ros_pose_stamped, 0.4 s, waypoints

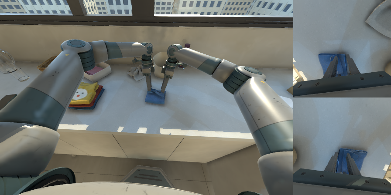R 669 -58 35, -18 15 -97, -98 6 19, 36. L 677 40 35, -20 -13 -97, 98 -6 -19, 36. Base. Head 6 48. Camera 136 8 521, 67 7 -74, 10 -99 0
right_pose: {position: {x: 0.6693, y: -0.0580, z: 0.0354}, orientation: {x: 0.676, y: -0.728, z: -0.115, w: 0.015}}
right_gripper: {position: 0.0355}
left_pose: {position: {x: 0.6770, y: 0.0402, z: 0.0352}, orientation: {x: -0.721, y: -0.683, z: 0.115, w: 0.022}}
left_gripper: {position: 0.0358}
base: {forward: 0.0000, left: 0.0000, turn_left: 0.000}
head: {pan: 0.100, tilt: 0.829}

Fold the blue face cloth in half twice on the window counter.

right_pose: {position: {x: 0.6943, y: -0.0600, z: 0.0374}, orientation: {x: 0.682, y: -0.728, z: -0.071, w: -0.030}}
left_pose: {position: {x: 0.7016, y: 0.0389, z: 0.0361}, orientation: {x: -0.726, y: -0.683, z: 0.075, w: -0.023}}
